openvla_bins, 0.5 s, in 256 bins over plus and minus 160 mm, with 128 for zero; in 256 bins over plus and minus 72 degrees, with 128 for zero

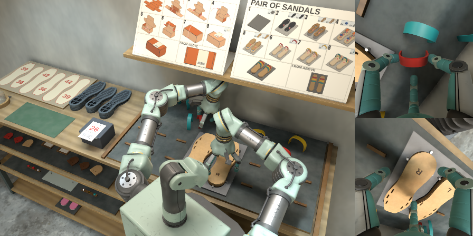R 176 189 1295, 2 75 66, -92 -25 31, 111, tips 0 -63 146, 55 32 146, -55 32 146. L 132 7 1546, -16 63 76, -58 -68 44, 62, tips 0 41 147, 36 -21 147, -29 -17 145. Base. Camera 1076, -2 -76 -65

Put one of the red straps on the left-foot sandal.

128 128 128 128 128 128 199 128 128 128 128 128 128 128 128 128 119 145 87 129 173 176 83 128 128 128 128 128 128 128 128 128 128 128 128
